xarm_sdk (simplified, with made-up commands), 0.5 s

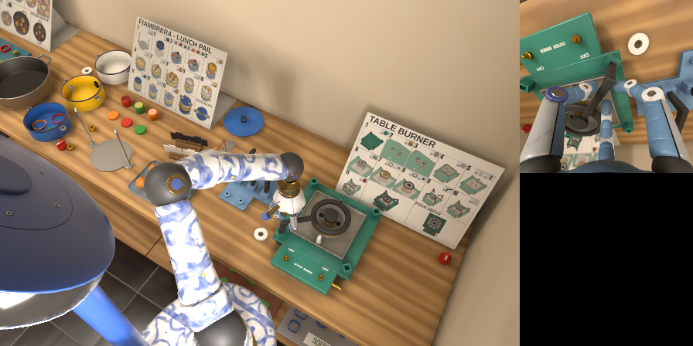R 467 53 986, 1 -7 -100, 70 71 -5, 28, tips 0 -22 146, 19 11 146, -19 11 147. Base. Camera -102 -197 2079, 49 31 -81, 54 -84 1
arm.set_servo_cartesian([466.9, 53.5, 985.6, -177.4, 3.1, 135.3])
arm.set_gripper_position(168)
arm.move_thumb(0.0, -22.4, 146.4)
arm.move_index(18.7, 11.0, 146.3)
arm.move_middle(-19.2, 10.9, 146.7)
base.move(0.0, 0.0, 0.0)

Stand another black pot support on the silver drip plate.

arm.set_servo_cartesian([508.8, 101.2, 1029.6, -178.2, 1.5, 150.9])
arm.move_thumb(0.0, -22.3, 146.3)
arm.move_index(18.9, 11.0, 146.3)
arm.move_middle(-19.1, 11.4, 146.7)
